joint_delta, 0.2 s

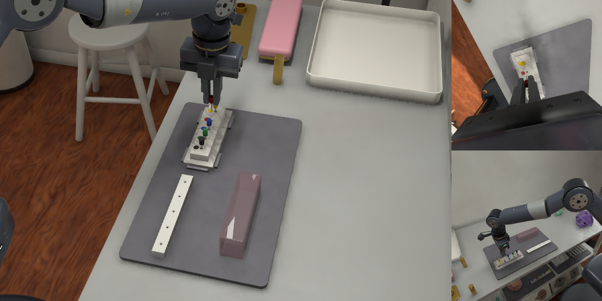R joints -54 61 45 0 74 141, 423 500 99, -1 -1 -100, 100 4 -1, 9. Torso joints 454. Camera 691 -339 833, -19 68 -71, 96 27 0

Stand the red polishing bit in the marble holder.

R500512507501478500499
